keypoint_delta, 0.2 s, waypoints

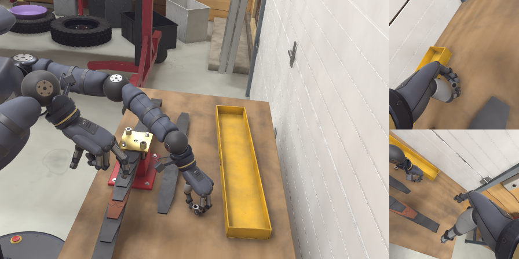R -169 572 715, 0 100 0, 100 0 -10, 96, tips 15 -12 123, 23 106 124, 6 106 125, -10 40 66, -21 39 60. L 77 875 925, 0 100 0, -81 0 59, 16, tips 14 -29 125, 24 -60 125, 6 -61 126, -10 -42 58, -21 -41 52. Base. Camera 892, 5 53 85, 100 -8 0

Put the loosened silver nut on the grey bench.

R500500500t500500500i500500500m500500500r500500500l501500500 L500483500493501505506501495t500505500i500494500m500494500r500500500l500500499 B500500500
